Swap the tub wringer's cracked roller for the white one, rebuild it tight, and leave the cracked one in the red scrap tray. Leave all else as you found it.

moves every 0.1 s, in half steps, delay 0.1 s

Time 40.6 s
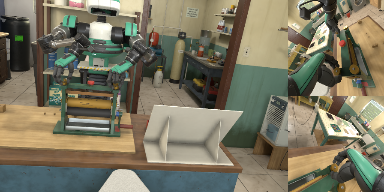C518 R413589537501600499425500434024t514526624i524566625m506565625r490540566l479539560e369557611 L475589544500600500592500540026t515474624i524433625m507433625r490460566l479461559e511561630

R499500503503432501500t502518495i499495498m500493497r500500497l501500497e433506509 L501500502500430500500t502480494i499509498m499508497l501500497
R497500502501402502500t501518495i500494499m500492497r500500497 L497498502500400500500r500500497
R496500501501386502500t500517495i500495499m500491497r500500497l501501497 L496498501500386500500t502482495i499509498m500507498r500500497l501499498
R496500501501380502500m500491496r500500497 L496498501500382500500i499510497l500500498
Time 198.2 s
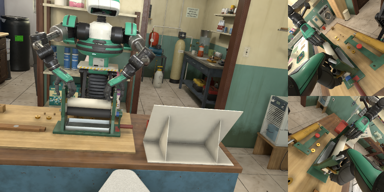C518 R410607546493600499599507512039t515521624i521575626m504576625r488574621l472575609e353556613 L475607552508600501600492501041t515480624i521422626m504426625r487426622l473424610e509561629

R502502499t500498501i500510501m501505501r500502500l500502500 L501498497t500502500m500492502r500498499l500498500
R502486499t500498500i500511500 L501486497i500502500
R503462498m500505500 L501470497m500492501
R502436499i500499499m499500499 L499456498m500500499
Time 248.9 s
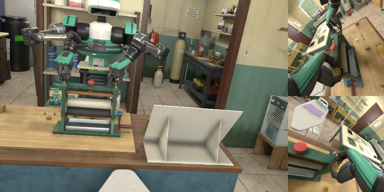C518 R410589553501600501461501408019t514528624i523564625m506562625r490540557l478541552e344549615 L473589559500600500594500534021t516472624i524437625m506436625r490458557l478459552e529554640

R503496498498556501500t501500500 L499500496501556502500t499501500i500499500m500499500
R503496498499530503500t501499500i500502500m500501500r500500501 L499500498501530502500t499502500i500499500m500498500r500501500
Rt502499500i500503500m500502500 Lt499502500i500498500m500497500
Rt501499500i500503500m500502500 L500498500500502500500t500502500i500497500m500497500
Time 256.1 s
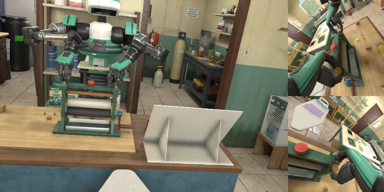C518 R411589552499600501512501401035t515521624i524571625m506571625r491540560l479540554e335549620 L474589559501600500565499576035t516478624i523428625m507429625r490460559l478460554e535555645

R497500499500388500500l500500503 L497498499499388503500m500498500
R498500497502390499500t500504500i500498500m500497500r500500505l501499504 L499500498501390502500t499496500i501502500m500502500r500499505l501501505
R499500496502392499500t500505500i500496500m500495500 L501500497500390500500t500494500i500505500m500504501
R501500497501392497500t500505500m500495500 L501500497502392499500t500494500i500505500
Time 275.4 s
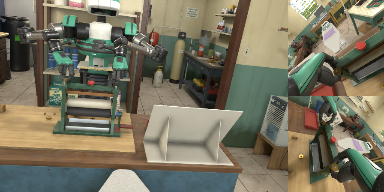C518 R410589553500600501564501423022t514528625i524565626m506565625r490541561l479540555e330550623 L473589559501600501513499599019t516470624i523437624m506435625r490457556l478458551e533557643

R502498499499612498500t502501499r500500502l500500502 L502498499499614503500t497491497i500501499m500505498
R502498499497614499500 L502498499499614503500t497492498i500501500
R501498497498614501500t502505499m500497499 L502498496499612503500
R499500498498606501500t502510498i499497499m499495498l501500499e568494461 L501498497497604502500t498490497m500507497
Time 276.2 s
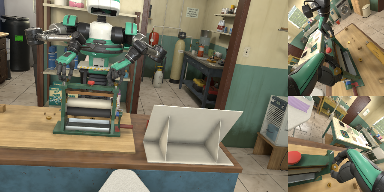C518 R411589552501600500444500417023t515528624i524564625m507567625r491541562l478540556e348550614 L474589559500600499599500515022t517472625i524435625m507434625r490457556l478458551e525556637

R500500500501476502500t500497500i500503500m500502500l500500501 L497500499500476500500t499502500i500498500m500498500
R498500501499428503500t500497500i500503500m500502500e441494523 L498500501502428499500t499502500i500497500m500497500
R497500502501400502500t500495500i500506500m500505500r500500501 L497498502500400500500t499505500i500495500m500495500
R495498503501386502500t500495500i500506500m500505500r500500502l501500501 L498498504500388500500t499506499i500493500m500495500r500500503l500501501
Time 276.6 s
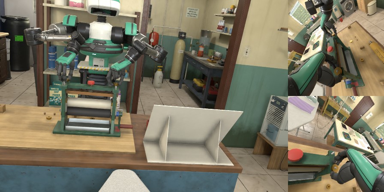C518 R411589552500600501482500402030t515524624i524568625m507570625r491541563l478540557e340550617 L474589559501600500584499554028t516475625i524431625m507431625r490457556l478458551e531557642

R497498502500384500500 L497498502498386501500t499505500i500496501r500502506l501502505e530502530
R498500501500386500500r500500502l500500502 L497500499498388501500r500504505l501502504
R499502498500388500500 L499500498499390503500r500502505l501501506
R499500496500390500500t500505500i500495500m500495500r500499502l500499501 L499498498501390502500t499494500i500505500m500505500r500501505l500501505
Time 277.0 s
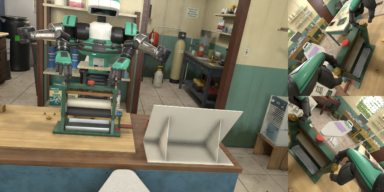C518 R411589553498600501556501417037t515521624i524573625m507573625r491541565l478540559e330550623 L473589559500600500524500597037t515480625i524427626m507427625r490460562l479461556e535558646

R501500497501390497500 L499498498500390500500t500495499i500503499m499502499
R499500498501394497500i500495500m500495500 L499500498501394497500t500498500i500502500m500501500
R500500500501404497500t500503500i500495500m500495500e543504474 L500500500501404497500t500496500i500505500m500505500
R500500500500416500500t500503500 L500500500502416499500m500504500l501500500
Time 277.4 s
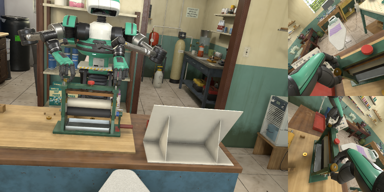C518 R410589552500600500597500474025t515526624i524566625m507567625r491540566l479539559e335552620 L473589559499600499454500589028t515475624i524432626m507431625r490460566l478461559e525559637

R501500502501426502500t500503500 L500500500502424499500t500496500m500505500
R501500502500450500500t500503499i499497499m500498499r499500499 L501500502502448499500t501493498i499503499m500502499r500500499
R500500500500498500500t501510497i499493498m499495498r499500497l500501498 L499498503502498499500t502486496i499506498m500505498r500500497l500500498
R499498498500548500500t502518495i498491497m499492497r500500497l501500497 L501498502502548499500t503481494i499508497m499507497l501500497
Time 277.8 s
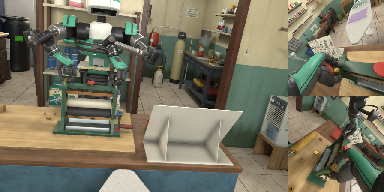C518 R411589552500600500600500506021t515528624i524565625m506564625r490540565l478539559e342552616 L473589559500600499428500570021t514472624i523437625m506435624r490460565l479461559e518559633

R498498501500586500500i498491497r500500497l501501497 L501498502502586499500t502481494r500500497
R500498500499606498500t502517495i498489497m500492497r500500497l501501498e434486538 L500498500502606499500t502481494i499508497m500507497r500500497l501499497e572492550
R501498502499610498500t502515495r500500497l501501498 L500498500500612500500i499509498r500500497
R501496502499610498500t502514496i499490497m500493497r500500497l500500498e470492520 L500498500500612500500r500500497l500500498
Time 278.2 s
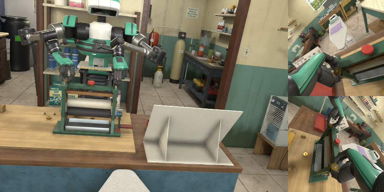C518 R410590552499600500583501444019t515530624i524564625m506563625r490540561l479540555e331550623 L473589559500600500485500599020t515471624i524437625m506436624r490460561l479460555e530558641

R503496501499610498500t502512497i499491498m500494498r500500497l500500498 L500498500500612500500r500499497l500500498
R502496499499612498500t502510497i499492498m500495498r500501497l500500498 L500498500500614500500t501483495i498508498m500506498l500500498
R502496499499614498500t502509498i499494499m500496499l500501498 L500498500499616503500t501484496i498507498r500499498l500499498
R502496499497614499500t502506499i499496499m500498500r500501498l500501498 L501498497499614503500t500486497i499506498m500504499r500499498
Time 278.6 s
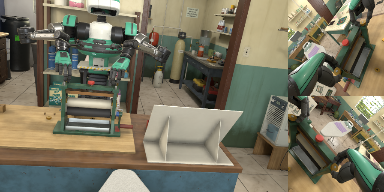C518 R411590552501600501512501401020t514529624i524564626m506563625r490541558l478541552e333551621 L473589559501600500566499575020t515471624i523437625m507436624r490459558l479460552e534558646

R503496501498604501500t503504499i499497499r500501499e568500461 L501498497499604503500t500488497l500499499
R502496499498592501500t502503499m500499499l500501500e567492464 L499498498498592501500t500490498i500504499m500503499
R500496500500580500500t501502500i500499500l500500501 L499498498498580501500t500496499i499502500m500501500
R501496502500570500500t500501500i501500500m500500499r500499501 L499498498500570500500t500500499i499500500m500499500r500500501
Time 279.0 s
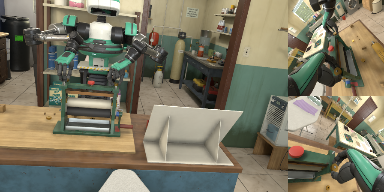C518 R410589552501600499452500412021t513527624i524564626m506563625r490541557l478541552e345550615 L474589559500600499597500524021t515472625i524436626m507436625r490459557l478459552e527558639

R501498502501528502500t501500500i500502500m500501500 L499498498501528502500t500501500i499499500l500501501
R502500499502476503500t501499500i500502500m500502500 L498500501503476501500t500502500i500499500m500498500
R500500500502428503500t501498500i500503500m500502500e441490523 L499500503502428499500t499501500i500498500m500497500
R499500503501398502500t501497499i500505500m500505500 L499498503500400500500t500504500i500495500m500495500
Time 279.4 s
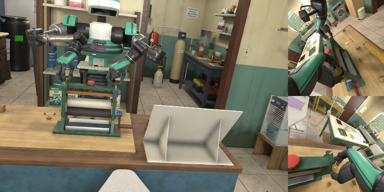C518 R411589552500600500472500404026t513525624i525567626m506566625r490540558l478541552e344550615 L474589559501600501589499545026t515475624i523434625m507433625r490459558l478460552e528558640

R498498504501386502500t501493500i500508500m500507501r500500503l501498503 L498498504498386501500t500505500i500493500m500494500r500500503l501501502
R497500502500384500500t501496500i499506500m500506500r500499504l500499503 L497498502498384501500r500500504l501501505e536488531
R497500499500386500500l500500503 L497500502500388500500m500497501r500501503
R496502498502390499500r500500502l500500503 L499498498500390500500r500500502l500500503
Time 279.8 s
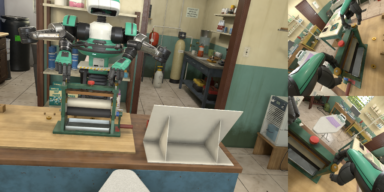C518 R411589553499600500540501408038t514520624i524573626m506573625r491539561l478540555e331550622 L473589559501600500541500591036t515479624i523427626m507428625r490459562l479461557e535557646

R499500498502390499500t501506500i500494500m500495500r500501505l501499504 L499500498500390500500t500495500i500505500m500504500r500501505l500500503
R499500498502392499500t501505500m500496500 L501500497500390500500t500496500i500502500m500502500r500500504
R502500499500394500500t500504500i500494499m500496500 L499500498500396500500t500499500
R502500499502404499500t500503500i500495499m500495500 L500498500500404500500t500496500i500505500m500505500
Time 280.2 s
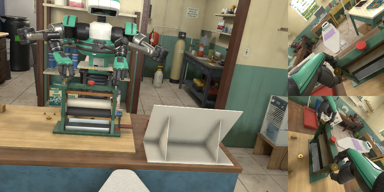C518 R410589552499600500591501459028t515525624i524567625m506569625r491540566l479539559e333552621 L473589559499600500469500595031t515476624i523430626m507430625r490460566l479461559e528558640

R503500501502414499500t500503500i500497500 L500500500502416499500e438498455
R501500502502426499500t500503500i500501500 L500500500502424499500t500495500m500505500
R501500502500450500500t500501500i500499500 L500500500502450499500t500494499i500503499m500503499
R498500501500500500500t501509498i499496499m500496498r499500498l500500498e499494498 L499500503502498499500t501487496i500505498m499505497r500500497l500499498
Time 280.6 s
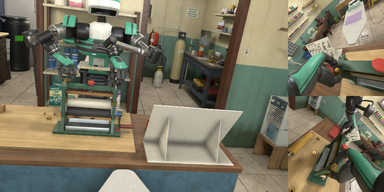C518 R411589552500600500600500509023t516527624i524566625m506565625r490540566l479539559e343553616 L473589559499600499426500568022t514472624i523436625m507434625r490459566l479461559e518558633

R500498500500548500500t501516495i499492498m500493497r500500497 L501500502502548499500t502483494i499507497m499508496l501500497
R498498501500586500500t501518495i499492498m500492497r500500497l501500497 L501498502502586499500t503484495i499506498r500500497l501499497e564494541
R501498502497604499500t501517495i499490498m499490497r500500497 L501498502502604499500t501483495i499506499m500508497r500500497l501499497
R501496502497610499500r500500497l501501498 L501498502500612500500
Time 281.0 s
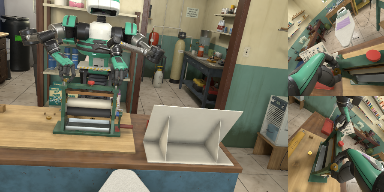C518 R411590552499600500588501452019t515529624i524564625m506564625r490540562l479539556e333551621 L473589559500600501475499597019t517470624i523437625m506436624r491459561l479460555e527557639

R501498502499610498500i498491497r500500497l500500498 L503498501498612501500t499483495i499507498m500509497r499500497l500500498
R502498499499612498500t502513496i498493498m500493497r500500497l500500498e497502502 L503498501498612501500r499500497l500500498
R502496499499612498500t502509498i499496499m500495498r500500497l500500498 L502498499498612501500t498486496i499506498m500507498l500500498
R502496499499614498500t502507498i499496499m500496498l500501498 L502498499498614501500t498487497i500505499r500499498l500499498
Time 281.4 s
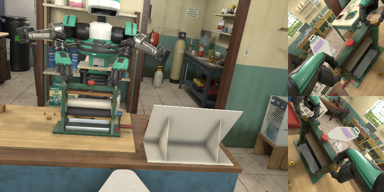C518 R411590553500600501540501408020t515529624i524564625m506564625r491540559l479540554e331551623 L473589559501600501541499591019t517470624i523437625m506436625r490460559l479460553e535557646

R502496499497614499500t502507499i499497499r500501498l500501498 L503498498499614503500t497489497i500504499m500506498r500499498l500499498
R502496499498604501500t502506499e566496462 L501498497499606503500t497490497i500503499m500504498
R502496499498592501500t501506499i500497499m500497499e567488464 L501498497499594503500t497493498i499502499m500503499r500499499
R502496499500580500500t501503500i500499500m500499500 L501498497498580501500t499497499i500501500m500501500
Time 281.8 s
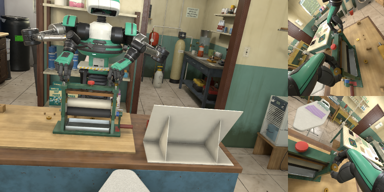C518 R411590552501600500464500407021t514528624i524564625m506564625r491541557l479541552e342551616 L474589559500600500593500536020t516471624i524437625m506435625r490458557l478459551e530558641

R500496500501570502500t500500499i500501500m500501500r500499501l500500501 L501498497500570500500t500499500i500500501m500500501r500500501l500500501
R500496500501548502500t501499500i500502500m500501500 L499498498500548500500t500501500i500499500m500499500
Rt501498500i500502500m500501500 Lt499502500i500499500m500498500
Rt501498500i500502500m500502500 Lt499502499i500498499m500497499
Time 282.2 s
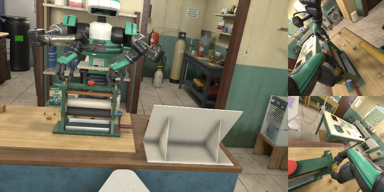C518 R411589552501600500440500420024t514526624i524566625m506566625r491540558l478540553e351551613 L474589559500600500600500510024t518473624i524435625m506434625r490459558l478459552e523557635

R499500503t500496500i500505500m500505500 L498498501500502500500t499504500i500496500m500495500
Rt500495500i500507500m500506500r500500502l500500502 Lt498507500i500493500m500494500r500501504l501502503
Ri500505500m500505500r499501505 Lt498505500l500501503
Rl501499505 Ll500500503
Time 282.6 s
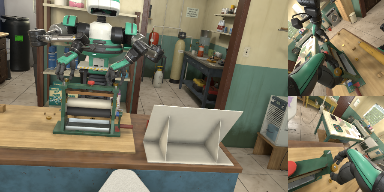C518 R411589552500600500440500420035t515522624i524572625m506572625r490540561l478540554e351551613 L473589559500600500600500509036t516479624i524429625m506428625r490460561l478460555e523557635

Rr500500504 Lr500500502l500500503
R500500500r500500502l500499504 Li500499500r500500502
Rr500500502 Lr500500502
Lr500500502l500500502
R500500500r500500501 Lr500500502
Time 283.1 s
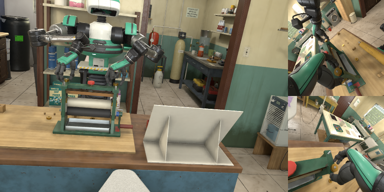C518 R411590552500600500440500420037t515521624i524573625m506573625r490540566l478539560e351551613 L473589559500600500600500509038t515480624i524427625m506427625r490460565l478460559e523557635

Lr500500502
Ll501501501
R500500500500492500500 L500500500500490500500
R500500500500468500500 L500500500500468500500e528500520
R498500501500438500500 L500498500500440500500
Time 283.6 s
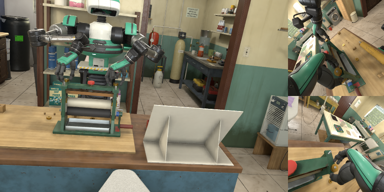C518 R411590552500600500451500413037t515521624i524573625m506573625r490540566l478539560e349551613 L474589559500600500597500523038t515480624i524427625m506427625r490460566l479461560e525557636

R498498501501412502500e426492530 L499498503500412500500
R497498502501396502500 L499498503500396500500
R497498502500390500500 L498498504498390501500
R498500501500388500500 L498500501499390503500
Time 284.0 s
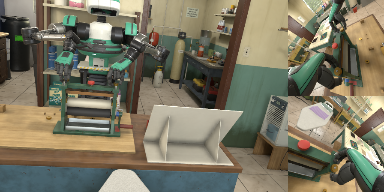C518 R411590552499600501510501400037t515521624i524573625m506573625r490540566l478539560e335550620 L474589559501600500567499574038t515480624i524427625m506427625r490460566l479461560e534556645

R499500498500388500500 L497500499499390503500
R499500498502390499500 L499500498500390500500
R499500498501392497500 L499498498500390500500
R499500498501392497500 L499500498500390500500
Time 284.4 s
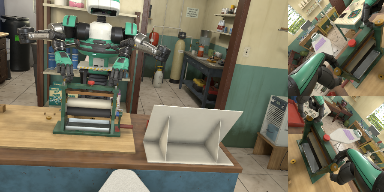C518 R410590552499600500581501442037t515521624i524573625m506573625r490540566l478539560e330551623 L473589559499600500489500599038t515480624i524427625m506427625r490460566l479461560e533556643

R499500498502392499500 L499498498500390500500e437498446
R502500499502394499500t500504500i500496500m500496500 L500500500502394499500t500497500i500503500m500504500
R503500501502410499500t501507499i500497499m500497499 L500500500503408498500t500495500i499502500m500502500
R503500501500432500500t502518496i499491498m500491497r500500498l501500498 L500500500503430498500t500501500i499500500
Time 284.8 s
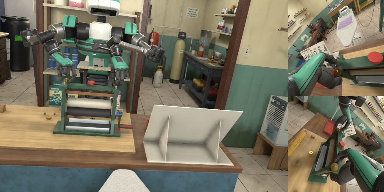C518 R410590552500600500600500499031t515524624i524570625m506570625r490540566l478539560e341553617 L473589559499600499434500575033t515477624i524429625m506430625r490460566l479461560e521557634

R501500502500462500500t503529490i498486496m500486495r500500497e532490483 L501500502501462497500t499500500i499500500m500501500
Rr500500497l501500497 L499500503501486497500t501487497i500507499m500507498r500500499l500500498
R502496503t499493502i501503502m500505503r500500502l500500502 Lt500497500i501503500m500502500r500500501l500499500
Rt499501500i501500500m500501501l500500502 Lt500495500i500502500m500503500r500500499l500500499
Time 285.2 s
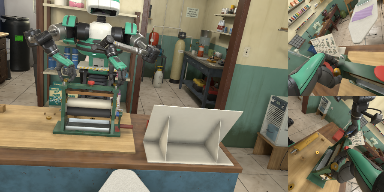C518 R410590552500600500599500515020t516531623i523567625m506565624r490540563l479539557e345552615 L473589559500600499422501563024t516472623i523433625m506433624r490460565l479461559e516557631

Rt501516495i500492498m500494498r500501500l500501500 Lt501487497i499505499m500506498r500500498l500500498
Rt503531487i498485495m500486494r500500497l501500497 Lt501483495i499507498m500508497r500500497l501500497
Rt504531486m500486494r500500497l501500497 Lt501483494i499507498m500508497r500500497
R503498501500504500500t504532486i498484495m499485494r500500497l500500498 L503498501500504500500t501480493i499507498m499510496r500500497l501499498
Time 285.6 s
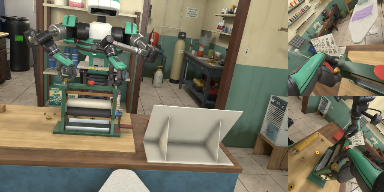C518 R410590552500600500599500515018t515532623i524566624m506564624r490540562l479539556e345552615 L473589559501600500422501563019t516469623i523435624m506434624r490460562l479461556e516557631

R503498501500518500500r500500497l500500498 L503498501500516500500t502477491i499509497m499511495r500500497l500500498
R503498501500536500500l500500498 L503498501500532500500t502474490i499510497m499513495r500500497l500500498
R500498500500556500500r500500497l500501498 L503498501500550500500t502472488i499511496m500514494r500500497l500500498
R502498499500568500500 L504498499501562502500t501473488l500499498e549492530
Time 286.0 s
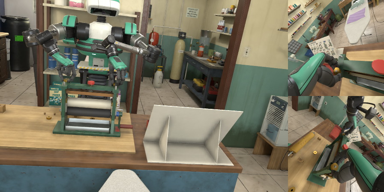C518 R410590552500600501600500493017t514531623i524565624m505563624r490540559l479540554e339553618 L473589559501600500436500576018t518469623i523436624m506435624r490460559l479460554e520557634

R502498499497574499500t506532486r500501498l500501498 L504498499501566502500t500469486i499516495m500517493r500499498l500499498
R502498499497574499500 L502498499498566501500t500469487
R502498499499570498500 L502498499498562501500i498515496r499499499l500499499
R503498498501558497500r499501499l500501499 L502498499498552501500
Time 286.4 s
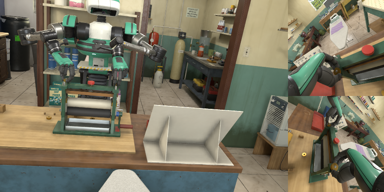C518 R410590553500600500581500442017t514531623i524565624m505563624r490541557l478541552e331551623 L473589559500600500479500598018t517469623i524437625m506436624r490459557l478459552e529556640

R503498498499534498500e491486504 L502498499498530501500t500468486r500499499l500499499
L502498499500512500500
R501496497500502500500t508531487i497487496m500487495r500501499 Lt499470487i498513495m499515494r500499499
hold
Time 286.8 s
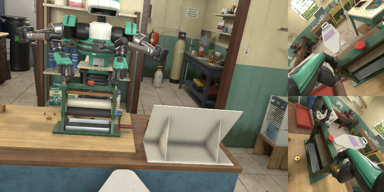C518 R410590553500600500575500434017t513531623i524564625m505563624r490542556l478542551e329550624 L473589559500600500487500599018t517469623i523437625m506436625r490458556l478458551e531556642

R502500499t508529488m500488495r500501499 Lt499471488r499499499
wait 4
Rt504515495i499493498m500494497 Lt499485495i499506498m500507497
Rt500499500i500499500m500499500 Lt500499500i500501500m500501500
Ri500501500m500501500 Lt500501500i500499500m500499500
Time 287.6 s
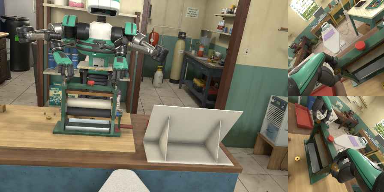C518 R411590553501600500575499434020t513529624i524565625m506564625r490543556l478542551e329550624 L473589559500600500487500599021t518471624i523436625m506436625r490457556l478458551e531556642

Rt500499500i500502500m500502500 Lt500501500i500498500m500498500
Rt501500500i500503500m500502500 Lt499501500i500498500m500498500
Rt501499500i500503500m500503500 Lt499501500i500497500m500497500
Rt501493500i500506500m500506500r500499504l501498502 Lt498506500i500494500m500495500r500500503l500501503
Rt502492500i500504500l501498503 Lt497507500m500495500r500501503
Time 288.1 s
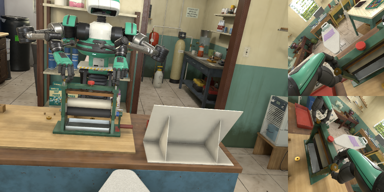C518 R411590553500600500575500434028t514526624i524569625m506568625r490542557l478541552e330550623 L473589559500600500487500599028t517475624i523432625m506432625r490457556l478458552e531556642

Rt501495500r500497504l500498506 Lt498505500r500502507l501502506
Rt501499501m501502501r500499505 Lt499501500r500500504l500501503
Rr500499505 Lr500500504l500500503
Rr500501503l501500502 Lm501500500l500500502
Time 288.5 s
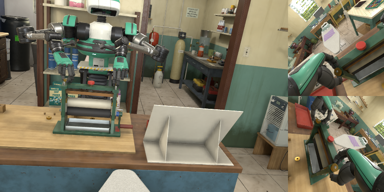C518 R411590552500600500575500434036t515521625i524572625m506572625r490540564l478539558e330550623 L473589559500600500487500599035t515479624i523429625m506428625r490459563l478460557e531556642

Rt500501500r500500502l501500502 Lr500500502
Lr500500502
Rr500500501 Ll501500501
Lr500501501
Rt500503500i500499501m500497500 L500500500500498500500t500501500i500498500m500499500
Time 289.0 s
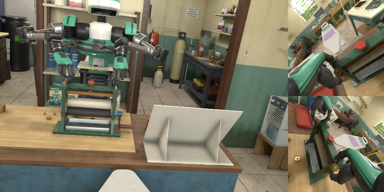C518 R411590552500600500575500434035t515522625i524572625m507572626r490540566l479539559e330550623 L473589559500600500487500599035t515479624i523429625m507428625r490459565l478460559e531556642

Rt500506500i500496501m500494500 L500500500500480500500r500501501l500501501
R500500500500504500500i500495500 L500500500500456500500
R500498500500526500500t500505500i500493500m500495500 L497500499500428500500
R499498498500554500500t501507498i499495499m500496499 L497500499500414500500
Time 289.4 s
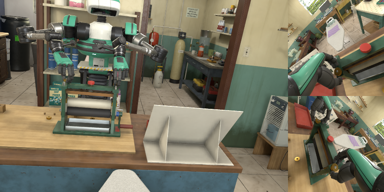C518 R411590552500600500571500430024t515527625i524567626m507566626r490541566l479539559e329550624 L474589559500600500461500592037t515479624i523427625m507427625r490460566l478461560e527557638

R499496498500572500500t502519494i499491497m499492496r500500497l500500498 L497498499500436500500l501500500
R502498499500576500500t503523492i498490496m499491495l501500497 L500498500499470498500
R504496499499578498500t503519494i498492497m499493497r500500497
R503496498497578499500t505522492i498490497m500492497r500500497l501501497e535494477
